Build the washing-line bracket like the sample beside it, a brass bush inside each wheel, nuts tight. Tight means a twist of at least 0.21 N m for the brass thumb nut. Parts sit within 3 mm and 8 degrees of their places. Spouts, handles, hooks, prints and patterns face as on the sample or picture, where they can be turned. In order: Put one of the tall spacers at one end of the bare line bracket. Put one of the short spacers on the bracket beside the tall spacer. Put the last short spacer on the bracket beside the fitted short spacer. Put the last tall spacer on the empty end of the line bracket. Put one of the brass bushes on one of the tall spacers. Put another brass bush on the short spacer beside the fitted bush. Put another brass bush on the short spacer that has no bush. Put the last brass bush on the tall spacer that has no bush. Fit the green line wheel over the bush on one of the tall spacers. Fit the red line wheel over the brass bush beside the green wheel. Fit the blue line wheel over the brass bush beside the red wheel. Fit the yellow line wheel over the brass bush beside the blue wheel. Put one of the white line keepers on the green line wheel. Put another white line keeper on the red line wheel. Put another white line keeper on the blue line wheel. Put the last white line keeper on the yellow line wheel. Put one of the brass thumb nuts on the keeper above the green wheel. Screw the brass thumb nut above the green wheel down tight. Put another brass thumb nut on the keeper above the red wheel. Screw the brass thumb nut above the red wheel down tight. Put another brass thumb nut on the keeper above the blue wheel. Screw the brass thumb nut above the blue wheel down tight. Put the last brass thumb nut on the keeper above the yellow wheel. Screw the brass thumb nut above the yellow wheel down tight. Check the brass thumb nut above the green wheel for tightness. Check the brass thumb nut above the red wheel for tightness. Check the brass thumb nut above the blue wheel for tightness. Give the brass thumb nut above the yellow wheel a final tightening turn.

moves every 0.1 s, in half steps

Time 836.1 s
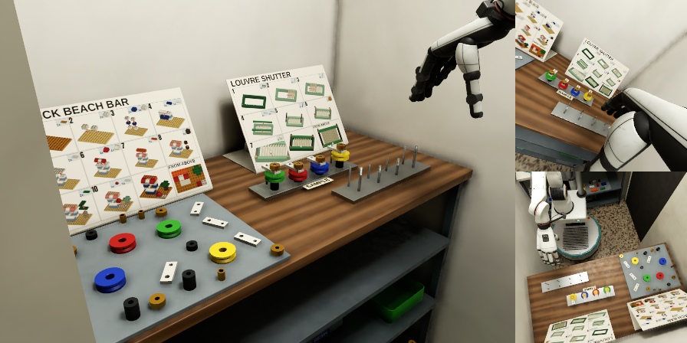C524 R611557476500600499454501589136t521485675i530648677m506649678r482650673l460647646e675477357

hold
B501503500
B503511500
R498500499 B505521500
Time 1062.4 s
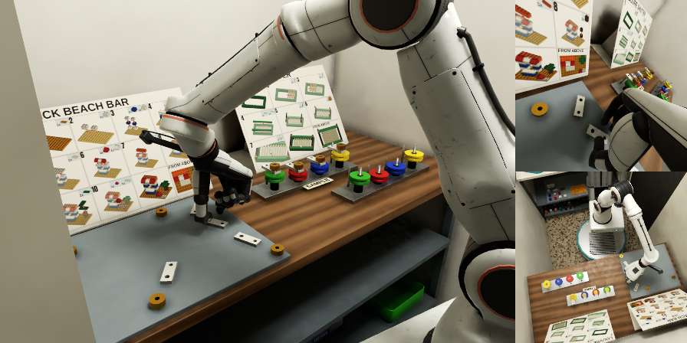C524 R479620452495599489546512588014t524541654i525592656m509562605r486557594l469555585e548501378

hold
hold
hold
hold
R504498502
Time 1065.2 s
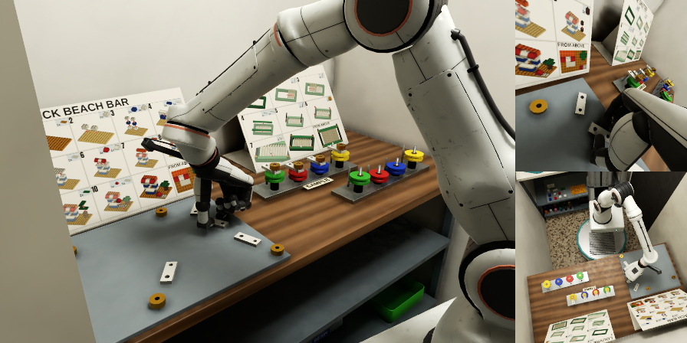C524 R480623452494599489547512588006t524546654i525586656m509561605r486557594l469555585e547502379

Rt500502500i501495500
Rt500499500i500499500
Rt500501499i500498499m500501499r500500499l501500499
Rt500503498i500497498m500500496r500500496l501501496
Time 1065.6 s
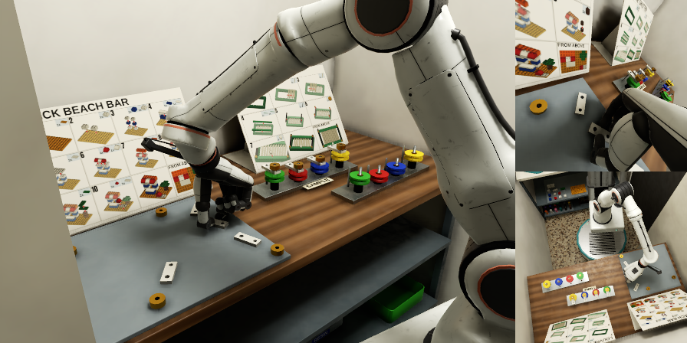C524 R480623451494599489547512588005t524546654i525584657m509562605r486557594l470555585e547502379

Rm500500495
Rt501504499i501496499m500500495r500500496l501501496
Rt501505498i501495498m500500495r500500496l501501496
Rm500500496r500500496
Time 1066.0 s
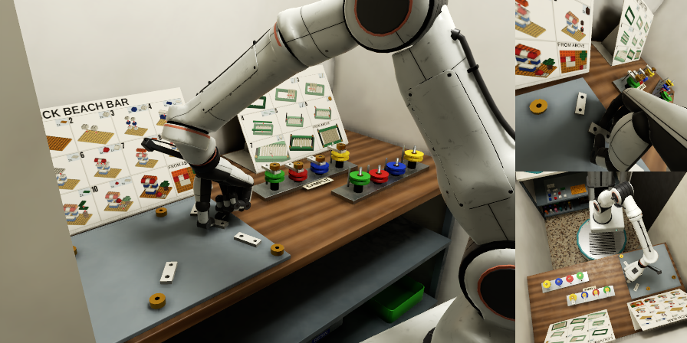C524 R480623451494599489547512588005t525547654i526584657m509562598r486557589l470557579e547502379

Rt501507498i501494497m500500496r500501496l500501497
R503496499m500500496r500501496l500501497
R503486499m500500496r500501496l500501497
R504470500m500501496r500501496l500501497
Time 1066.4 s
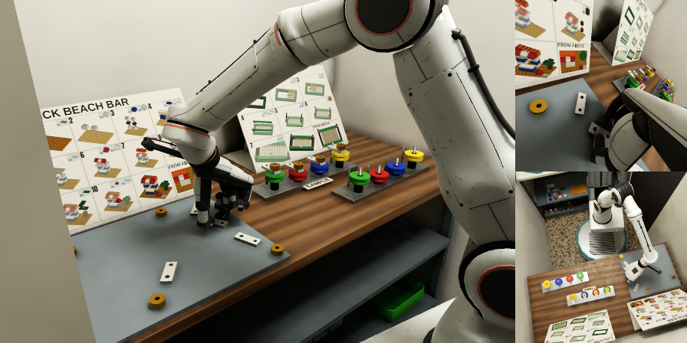C524 R480623451494599489547512588005t525547655i526584657m509562593r486558583l470558575e547501378

R509448504
R515432506500496500500m500502498r499502498l500501498
R520440509500484500500
R522454510500472500500
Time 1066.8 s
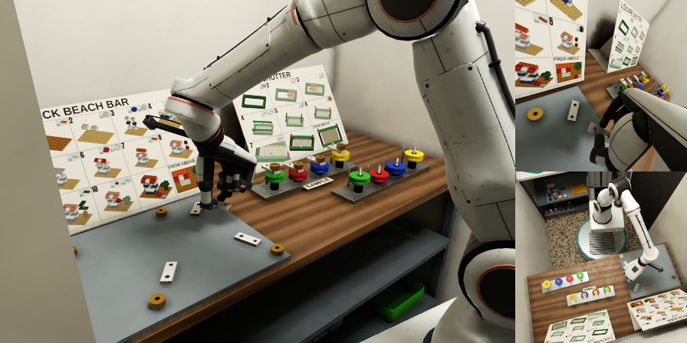C524 R482610453495599489542512590006t525547655i526584657m509564590r486560580l469559573e554497375

R528466512500466500500m500500499r500502499
R531468513502464501500
R535474515502464501500
R537476516500464500500
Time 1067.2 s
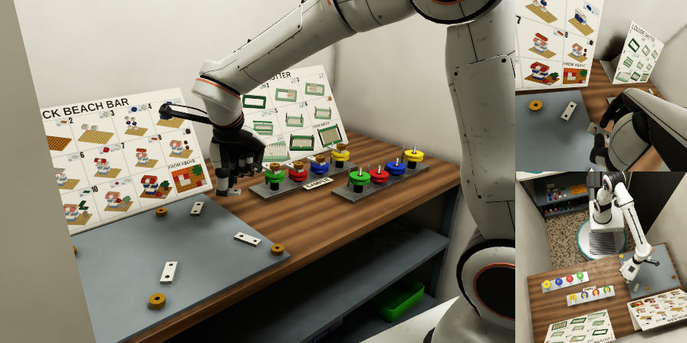C524 R488604456498599488516512598006t525547655i526584657m509564589r486561580l469559572e563493371

R539480517500464500500
R539482517502466501500
R539486517500466500500
R539488517500466500500
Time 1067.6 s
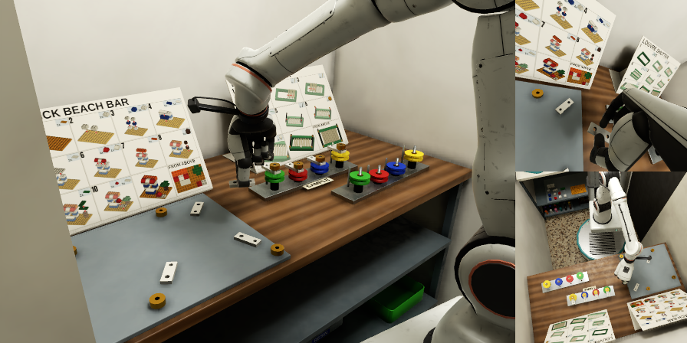C524 R497601460502599488489512599006t525547655i526584657m509564589r486561580l469559572e571491368

R540490517500466500500
R541492516500466500500
R542492518502464501500
R542494518502464501500
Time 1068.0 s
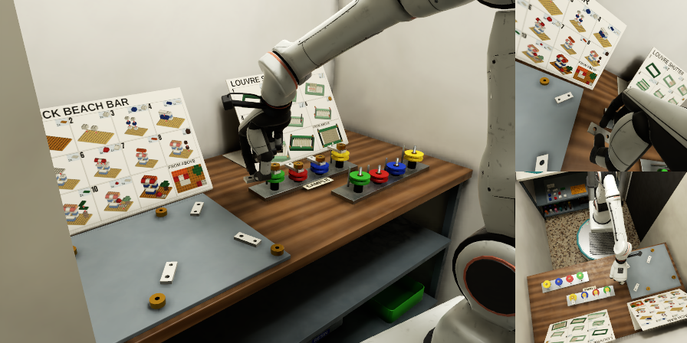C524 R505599464505599489463512592006t525547655i526584657m509564589r486561580l469559572e576490366

R542496518500464500500
R541498520500466500500
R541498520500466500500
R542498518500464500500
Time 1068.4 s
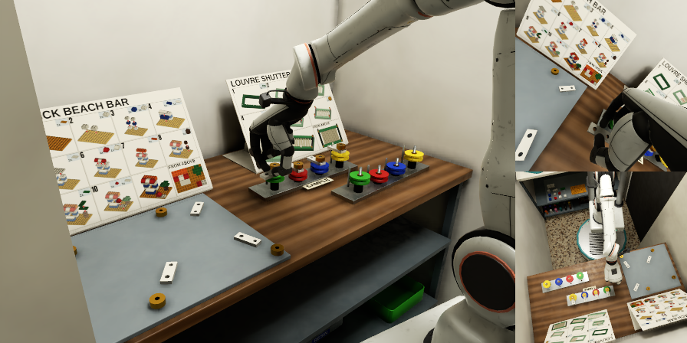C524 R514599468507599490439512579006t525547655i526584657m509564589r486561580l469559572e579490368

R541498516500464500500
R541498516500464500500
R540498517500464500500
R540500517500466500500
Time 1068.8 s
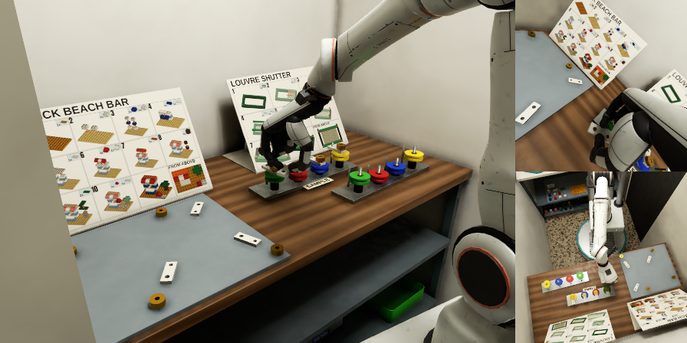C524 R523598472509599493420512559006t525547655i526584657m509564589r486561580l469559572e580490372

R540500517500466500500
R540498517500464500500
R540500517499464497500
R542500518499464497500
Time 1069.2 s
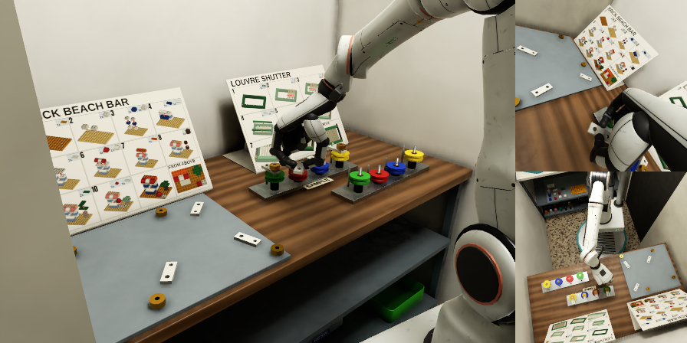C524 R531598476511599496407511535006t525547655i526584657m509564589r486561580l469559572e580492379

R541500516498466499500
R543500516498464499500
R542500518498464499500
R540500517501464498500
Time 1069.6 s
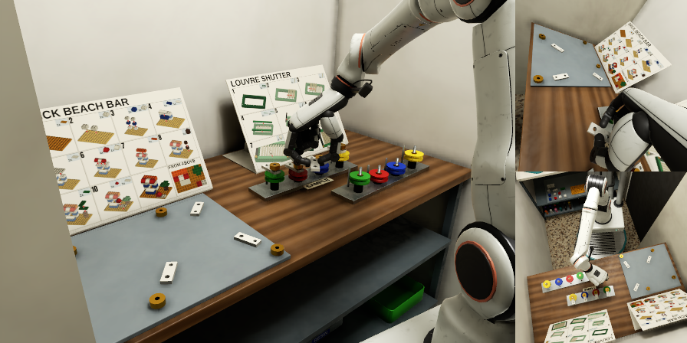C524 R540598481511599499401511509006t525547655i526584657m509564589r486561580l469559572e581495388

R539500515501464498500
R541500516499466497500
R542500518496466498500
R542500518498464499500
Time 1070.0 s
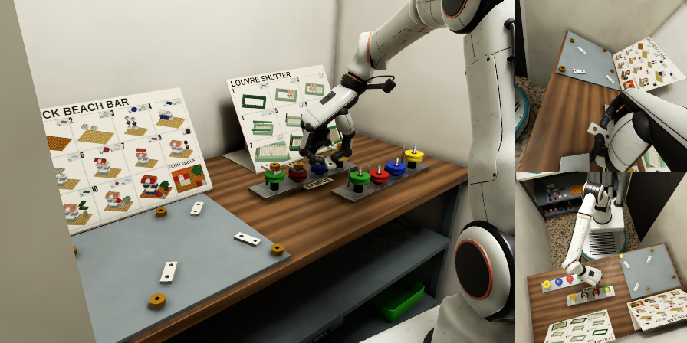C524 R549598485511599502402511482006t525547655i526584657m509564589r486561580l469559572e583499396

R540500517499464497500
R539500515499466497500
R539500515499466497500
R543500516499466497500
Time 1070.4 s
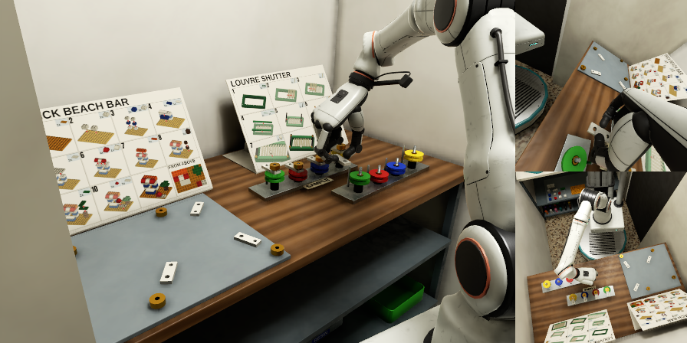C524 R558599489510599506411511456006t525547655i526584657m509564589r486561580l469559572e584505404

R546502520499472497500
R548506521499480497500
R539512517499490497500
R528518512
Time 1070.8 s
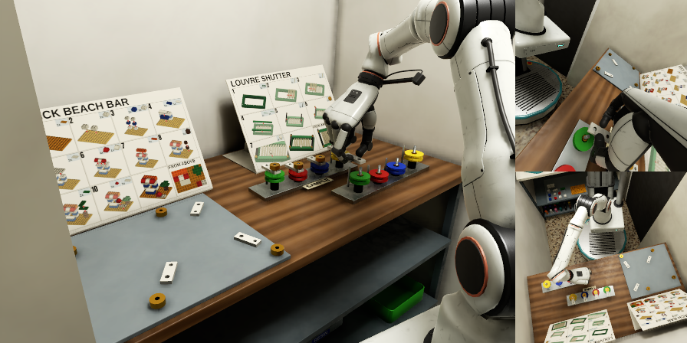C524 R567600493509599507419511443006t525547655i526584657m509564589r486561580l469559572e586510411

R513512506
hold
hold
hold
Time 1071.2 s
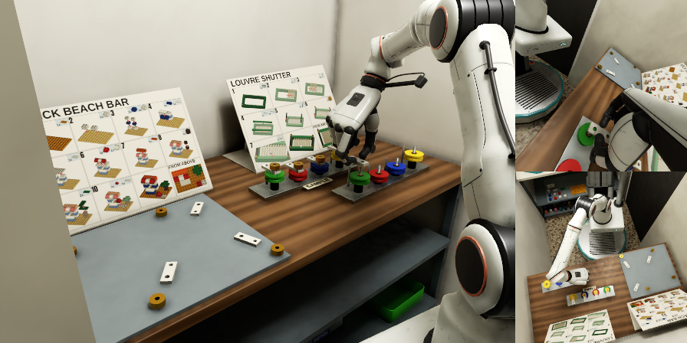C524 R569602494510599507419512443006t525547655i526584657m509564589r486561580l469559572e587511412

hold
hold
R500498496
R498498495
hold
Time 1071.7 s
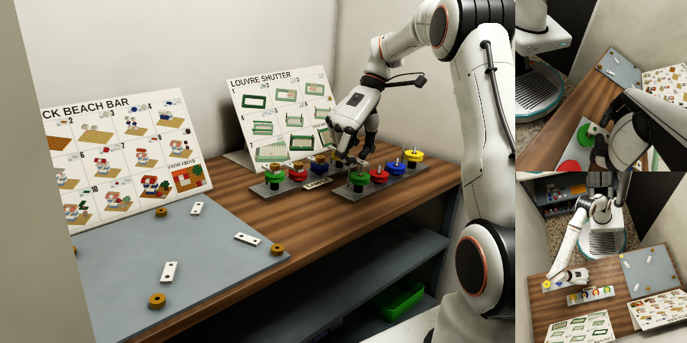C524 R568602494510599507419512443006t525547655i526584657m509564589r486561580l469559572e587511412

hold
hold
R500500500501500498500
R499504502501498494500
R499508502499498493500
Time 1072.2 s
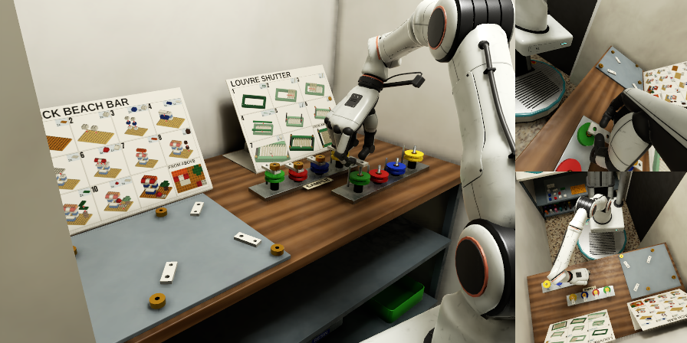C524 R568603494513599507420514442006t525547655i526584657m509564589r486561580l469559572e586511412

R499508502
R499506502
R500504500
R501504498
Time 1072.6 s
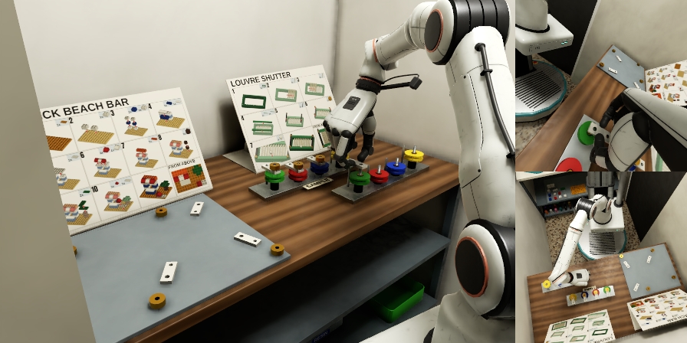C524 R568604495513599506420514442006t525547655i526584657m509564589r486561580l469559572e586512414

R501504498
R501504498
R501504498
R501506498
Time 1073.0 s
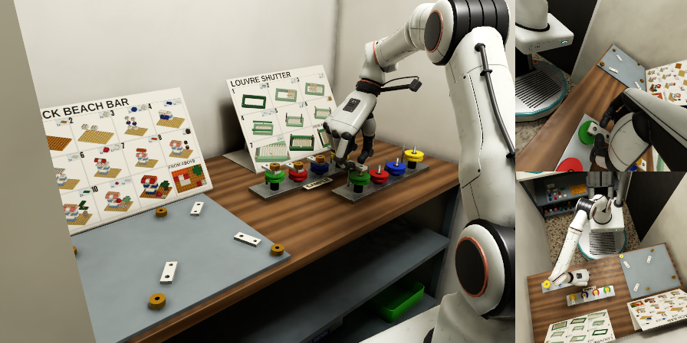C524 R568606495513599506420515442006t525547655i526584657m509564589r486561580l469559572e586512414

R499508497
R499508497
R501508498
R501508498
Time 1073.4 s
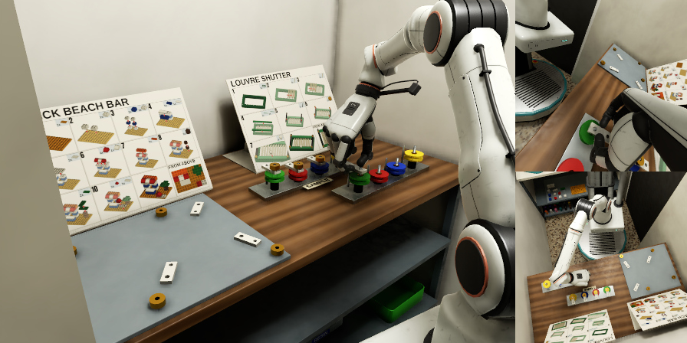C524 R568608495513599506420514442006t525547655i526584657m509564589r486561580l469559572e586513414

R501508498
R501508498
R501506498
R501504498
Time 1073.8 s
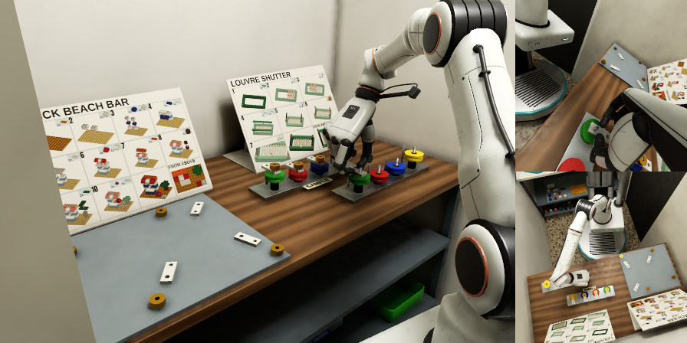C524 R568610495513599506420515442006t525547655i526584657m509564589r486561580l469559572e586513415

Rt500507496i501494498
hold
hold
Rt500503499i500497499
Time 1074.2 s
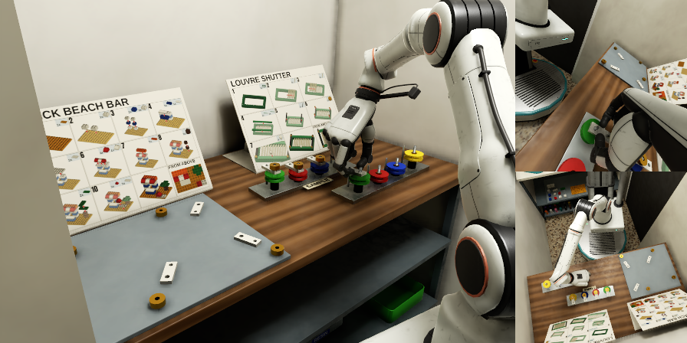C524 R568610495513599506420514442006t524547654i526585657m509564589r486561580l469559572e586513415

Rt500500501i500500499
Rt500499501
Rt501498500i500502500
Rt501497500i500503500
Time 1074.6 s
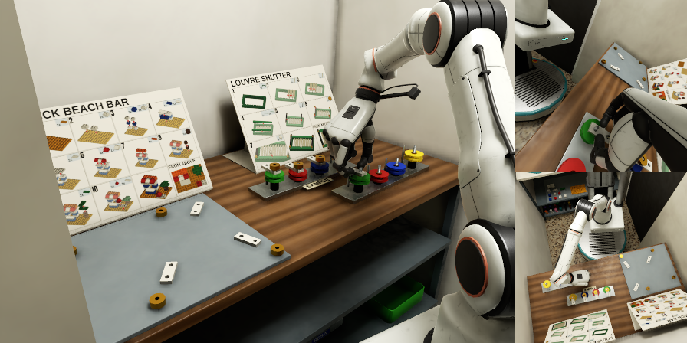C524 R568610495513599506420514442008t525546655i525586657m509564589r486561580l469559572e586513415

Rt500496500i499504500
Ri499505500m500498507r500500504l500500503
Rm500497510r500497508l500499505
Ri500502500m500499512r500498505l502495506
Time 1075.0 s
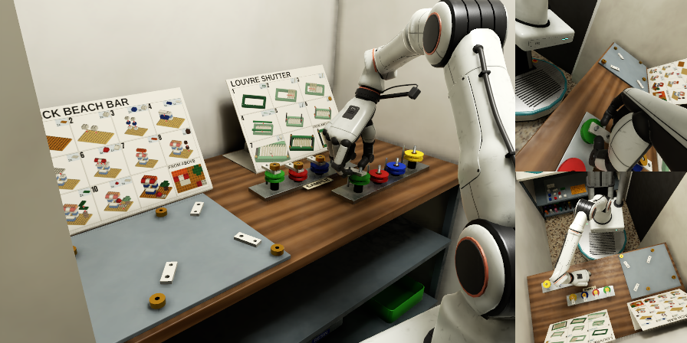C524 R568610495513599506420514442012t525542655i524591657m509561597r486559586l469558576e586513415

Rm500500509r500497507l501497507
Rm500501506r500498507l500500504
Rl500501504
hold
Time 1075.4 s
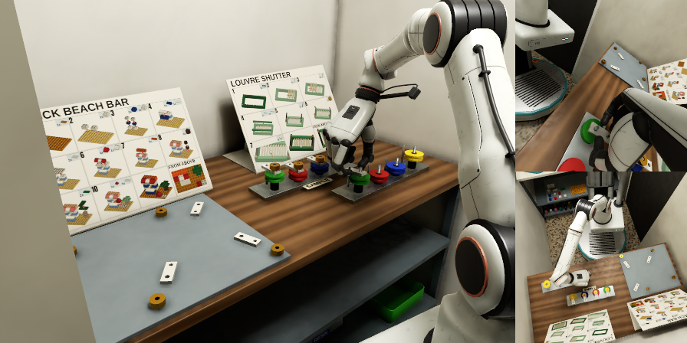C524 R568610495513599506420514442013t524542655i525591656m509562604r486557593l469556583e586513415

Rm500500501r500500501
Rl501499501
R499488497l501499501
R499472497
R487456494500502500500t500499500i500501500l500500501
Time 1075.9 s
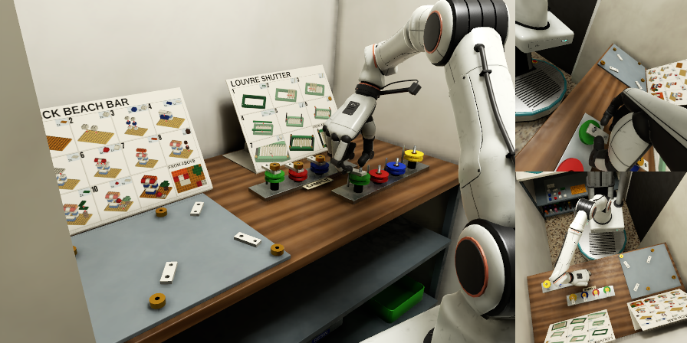C524 R568606495513599506420514442013t524542655i525591657m509562605r486557594l470555584e586513414

R465446489500508500500
R436454481500514500500
R413476475500518500500
R397494471499520502500
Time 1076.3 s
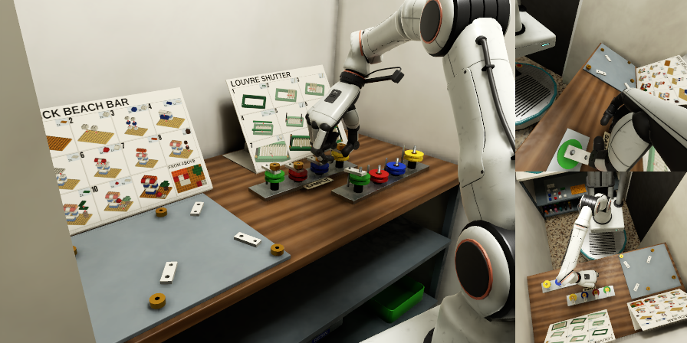C524 R552599491514599504414515452014t524541655i525592657m509562605r486557594l470555585e582508409

R394498472501522503500
R396498473503522503500
R396498473503520503500
R397498471503520503500
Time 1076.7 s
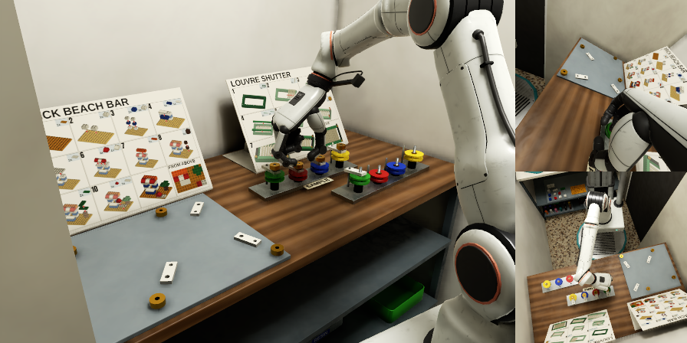C524 R529599485515599502407515466014t524541655i525592657m509562605r486557594l470555585e575505403

R397498471502520505500
R396496473502520505500
R398498474503522503500
R396500473503522503500
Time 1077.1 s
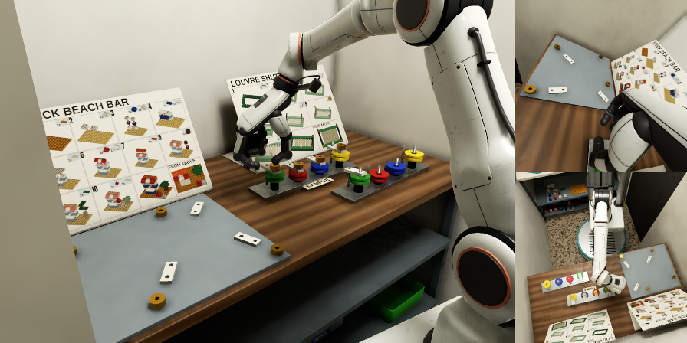C524 R507599479515599501403515482014t524541655i525592657m509562605r486557594l470555585e568503398

R397502471502520505500
R394504472502520505500
R398510474503520503500
R400522474503522503500
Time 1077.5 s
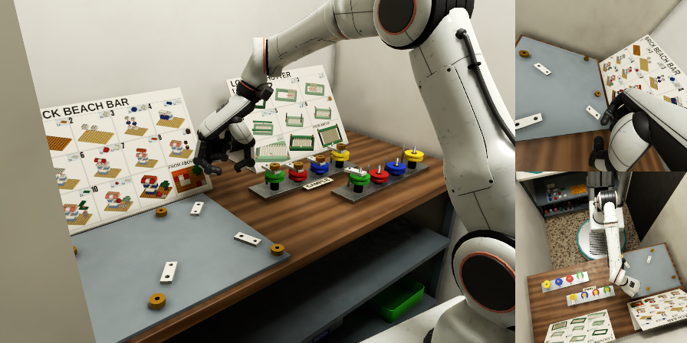C524 R484601473514599499401514498014t524541655i525592657m509562605r486557594l470555585e561503396

R406536475503522503500
R418550478504520506500
R434566482504518506500
R459568489503512503500
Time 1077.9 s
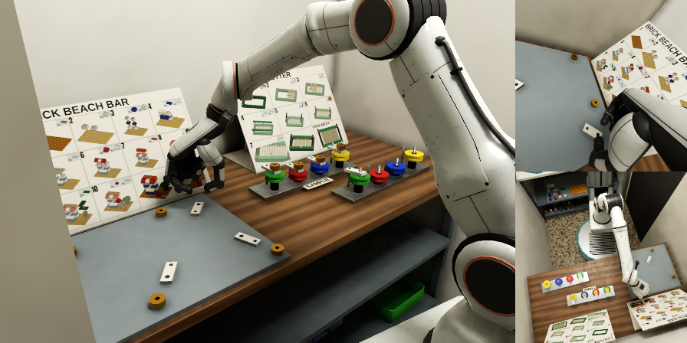C524 R467613468513599497402513512014t524541655i525592657m509562605r486557594l470555585e553507396

R483554495
R496534498
R503514499
R502502501
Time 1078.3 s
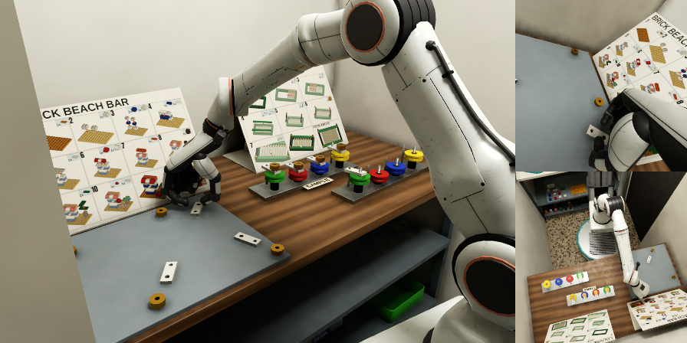C524 R465620468512599498402513513014t524541655i525592657m509562605r486557594l470555585e551509397

hold
hold
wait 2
R504498500
R506498501
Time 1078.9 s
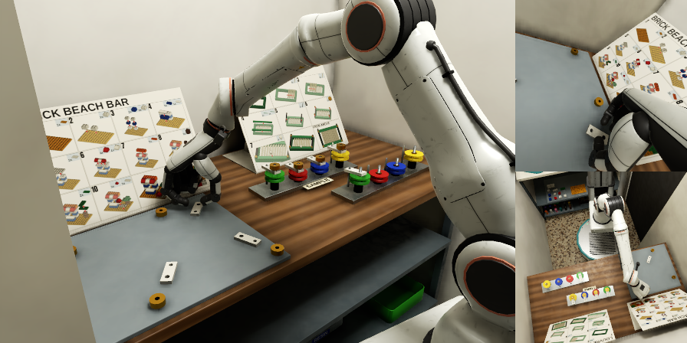C524 R465620468512599498402512513014t524541655i525592657m509562605r486557594l470555585e551509397

hold
hold
hold
R501502498
R503508499
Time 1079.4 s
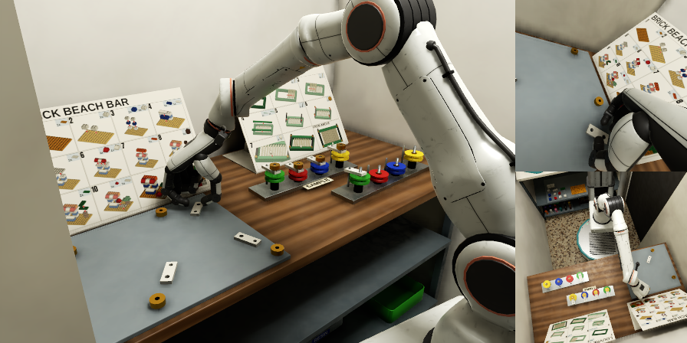C524 R466620468512599498402512513014t524541655i525592657m509562605r486557594l470555585e551509397

R503512499500502500500
R502512501
R503508499
R503504499
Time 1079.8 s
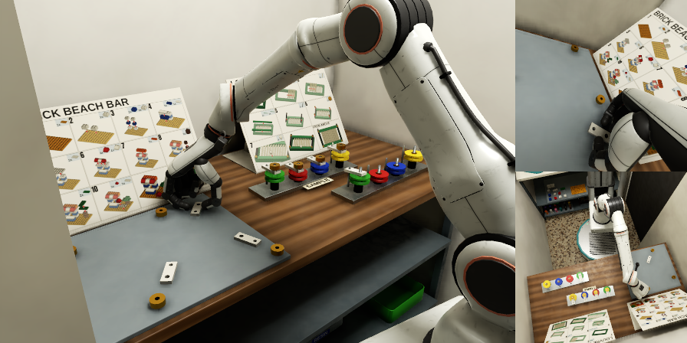C524 R466623468512599498402512514014t524541655i525592657m509562605r486557594l470555585e550510398

hold
hold
R503500499
R503502499
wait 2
R503500499t500503500i500498501
Rt500506500i500496501
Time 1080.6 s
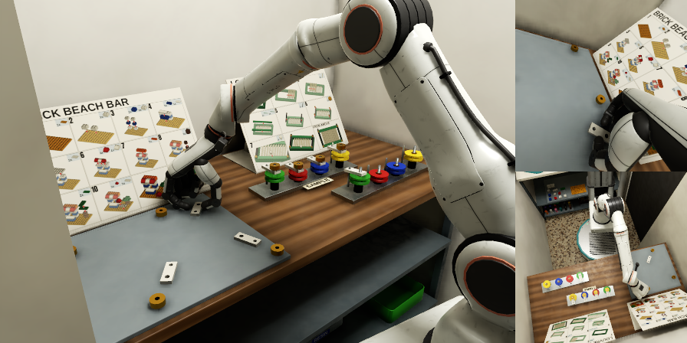C524 R466623468512599498402512514012t524543655i525591657m509562605r486557594l470555585e550510398

Ri500495501
Ri500495500
Rt500502500i501495500
Ri501495500
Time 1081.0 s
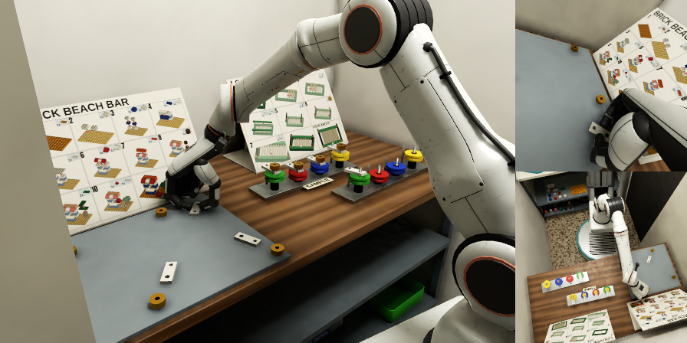C524 R466623468512599498402512514005t525547655i525585657m509562605r486557594l470555585e550510398

Rt500498500i500499500
Rt500500499i500498499m500500499r500500499l500500499
Rt500502498i500497498m500500496r500501497l501501497
Rm500500495r500500496l501501496
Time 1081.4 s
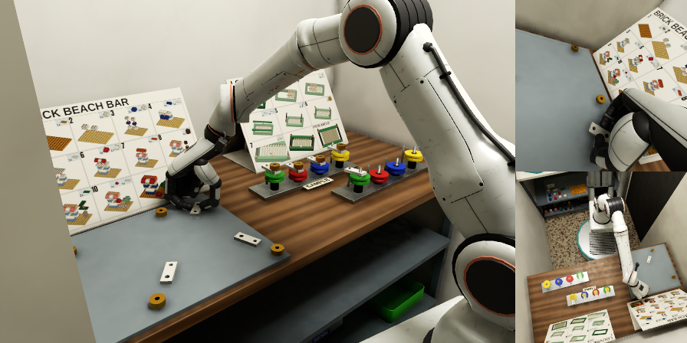C524 R466623468512599498402512514005t524546654i525584656m509562602r486557592l470556583e550510398

Rt500504499i500496499m500500495r500500496l501501496
Rm500500496r500500496l500500497
Rt501505499m500500496r500500496l500500497
R503498499t501506498i501495498m500500496r500501496l500501497
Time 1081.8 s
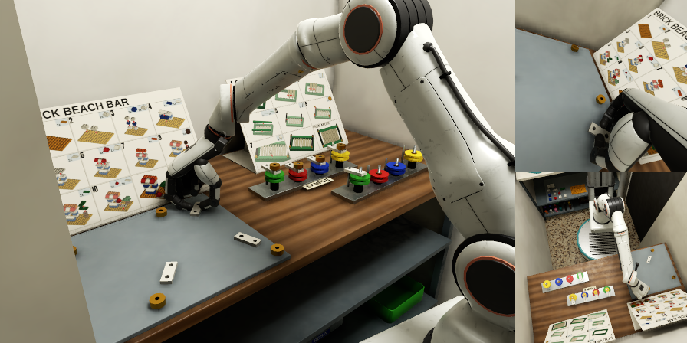C524 R466623468512599498402512514005t524547655i525584657m509562597r486557586l470557578e550510398

R503488499t501507497i501494497m500500496r500501496l501501497
R504472500m500500496r499501496l501501497
R510446502m500501496r499501497l500501497
R517428505500502500500
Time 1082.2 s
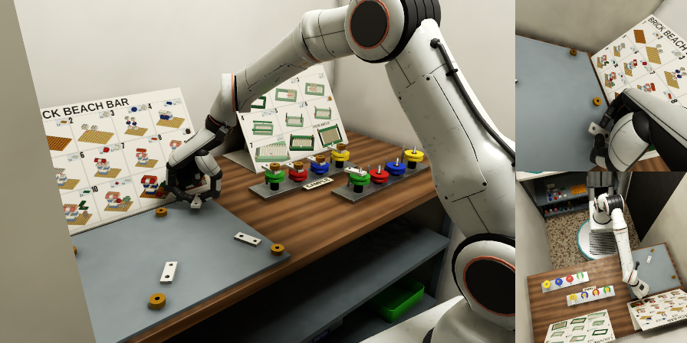C524 R467616469512599498402512514005t525547655i525584657m509563592r486558582l469558574e552508396

R527432507500516500500m500501497r500502498l500501498
R536444511500530500500
R546454513500536500500
R552462516500536500500m500501499r499502498l500500499
